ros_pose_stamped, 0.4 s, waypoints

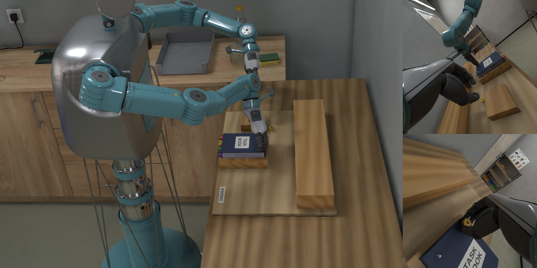R 508 -39 932, 0 1 -100, 23 -97 -1, 14, tips 14 31 124, 24 61 125, 6 60 124. L 475 235 1002, 7 -33 -94, -19 92 -34, 21, tips 15 -29 124, 24 -65 126, 6 -65 125. Base. Camera 599 -1634 2138, -15 80 -58, 99 11 -10
right_pose: {position: {x: 0.5077, y: -0.0394, z: 0.9320}, orientation: {x: -0.993, y: -0.117, z: 0.001, w: 0.004}}
right_gripper: {position: 0.0141}
right_thumb: {thumb_x: 0.0138, thumb_y: 0.0311, thumb_z: 0.1236}
right_index: {index_x: 0.0236, index_y: 0.0606, index_z: 0.1252}
right_middle: {middle_x: 0.0060, middle_y: 0.0597, middle_z: 0.1243}
left_pose: {position: {x: 0.4749, y: 0.2352, z: 1.0020}, orientation: {x: -0.102, y: 0.980, z: -0.171, w: 0.017}}
left_gripper: {position: 0.0210}
left_thumb: {thumb_x: 0.0149, thumb_y: -0.0286, thumb_z: 0.1240}
left_index: {index_x: 0.0240, index_y: -0.0646, index_z: 0.1257}
left_middle: {middle_x: 0.0062, middle_y: -0.0646, middle_z: 0.1251}
base: {forward: 0.0000, left: 0.0000, turn_left: 0.000}

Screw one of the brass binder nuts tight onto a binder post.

right_pose: {position: {x: 0.5083, y: -0.0405, z: 0.9333}, orientation: {x: -0.999, y: -0.052, z: 0.001, w: 0.000}}
right_gripper: {position: 0.0002}
right_thumb: {thumb_x: 0.0172, thumb_y: 0.0397, thumb_z: 0.1211}
right_index: {index_x: 0.0227, index_y: 0.0559, index_z: 0.1233}
right_middle: {middle_x: 0.0060, middle_y: 0.0573, middle_z: 0.1234}
left_pose: {position: {x: 0.4747, y: 0.2352, z: 1.0016}, orientation: {x: -0.100, y: 0.981, z: -0.167, w: 0.020}}
left_gripper: {position: 0.0213}
left_thumb: {thumb_x: 0.0150, thumb_y: -0.0284, thumb_z: 0.1240}
left_index: {index_x: 0.0233, index_y: -0.0650, index_z: 0.1257}
left_middle: {middle_x: 0.0061, middle_y: -0.0642, middle_z: 0.1250}
base: {forward: 0.0000, left: -0.0002, turn_left: 0.000}
